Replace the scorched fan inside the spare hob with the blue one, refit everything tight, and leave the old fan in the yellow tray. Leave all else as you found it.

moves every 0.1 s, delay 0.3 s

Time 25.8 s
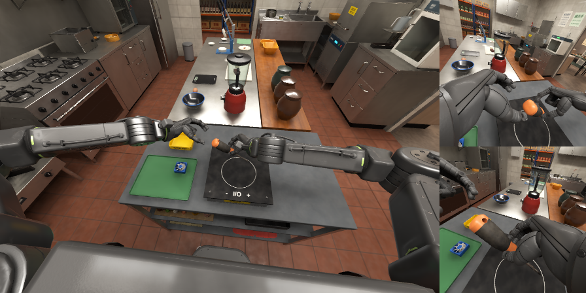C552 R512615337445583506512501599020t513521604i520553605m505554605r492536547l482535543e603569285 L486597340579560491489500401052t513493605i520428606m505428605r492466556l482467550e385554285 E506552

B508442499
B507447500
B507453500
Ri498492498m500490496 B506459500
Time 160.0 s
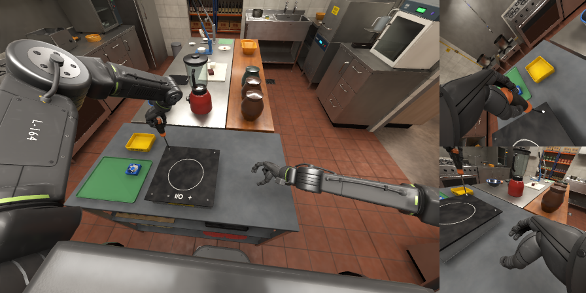C552 R539637319448585493486500599044t512511604i520567605m505568605r492534555l482533550e621569260 L433614372500600499600500497024t512480604i520445605m505442605r491464547l482465543e426532312 E506551

hold
hold
Lt502480494i498507498m500512495
L499499498
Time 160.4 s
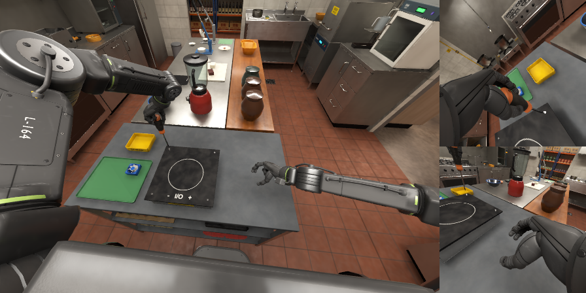C552 R539637319448585493486500599044t512511604i520567605m505568605r492534555l482533550e621569260 L433610372500600499600500498024t512480604i520445605m505442605r491464547l482465543e426530311 E506552

B494500500
B481501500
B465501500
B453501499
B447501499
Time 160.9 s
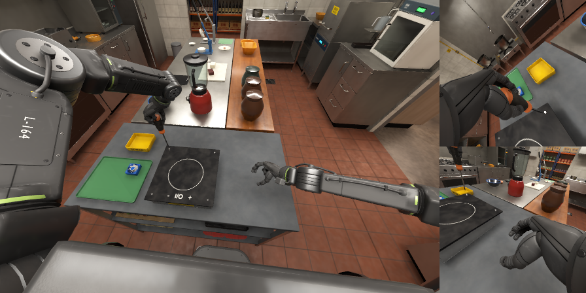C552 R539637318448585493486500599044t512511604i520567605m505568605r492534555l482533550e621569259 L433610371500600499600500498024t512480604i519445605m505442605r491464547l482465543e426529310 E506551

B449501500
B457501500
B470501500
B487500500
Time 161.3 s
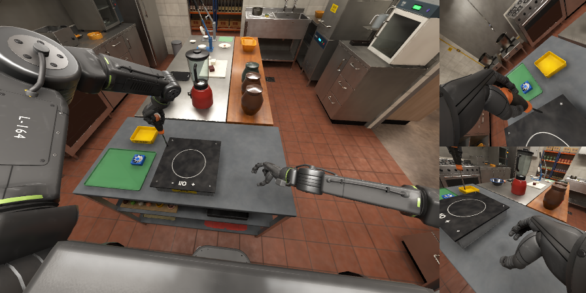C552 R539637317448585493486500599044t512511604i520567605m505568605r492534555l482533550e621569258 L433609370500600500600500498024t512481604i519445605m505442605r491464547l482465543e425528310 E506551

hold
hold
hold
hold
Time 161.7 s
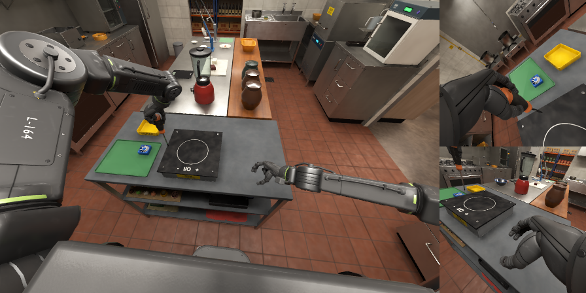C551 R539637320448585493486499599044t512511604i520567605m505568605r492534555l482533550e621569263 L433609373500600500600500498024t512481604i519445605m505442605r491464547l482465543e427530315 E506552

hold
hold
hold
hold
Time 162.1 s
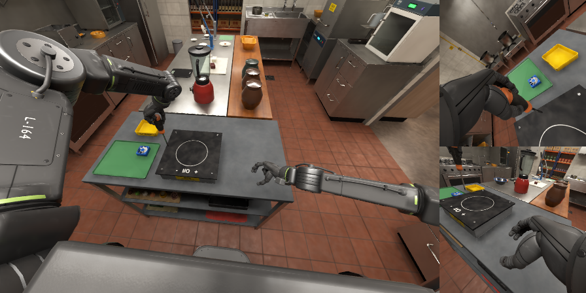C552 R539637318448585492486500599044t512511604i520567605m505568605r492534555l482533550e621569258 L433610371500600499600500498024t513481604i519445605m505442605r491464547l482465543e426529310 E506551

L510500495500518500500
L520498486500537500500
L528497478500552500500
L532497475500557499500e466490482
